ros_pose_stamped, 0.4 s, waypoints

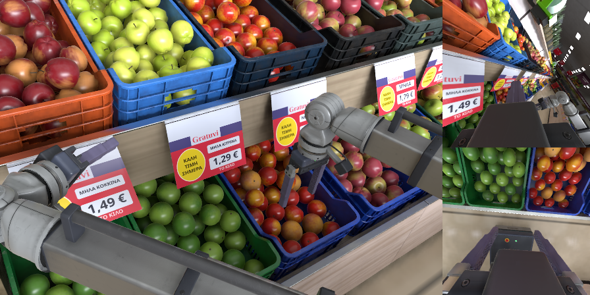R 575 -16 814, 0 0 -100, 0 -100 0, 80. L 712 374 1004, 52 -83 -20, -36 -43 83, 0. Camera 169 536 1462, 62 -47 -63, -54 -84 10
right_pose: {position: {x: 0.5747, y: -0.0159, z: 0.8142}, orientation: {x: 1.000, y: 0.000, z: -0.001, w: 0.000}}
right_gripper: {position: 0.0800}
left_pose: {position: {x: 0.7119, y: 0.3737, z: 1.0036}, orientation: {x: 0.775, y: 0.002, z: 0.336, w: 0.535}}
left_gripper: {position: 0.0000}

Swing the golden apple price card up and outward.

right_pose: {position: {x: 0.5745, y: -0.0163, z: 0.7268}, orientation: {x: 1.000, y: 0.000, z: 0.000, w: 0.000}}
left_pose: {position: {x: 0.7120, y: 0.3740, z: 0.9168}, orientation: {x: 0.772, y: 0.002, z: 0.338, w: 0.539}}
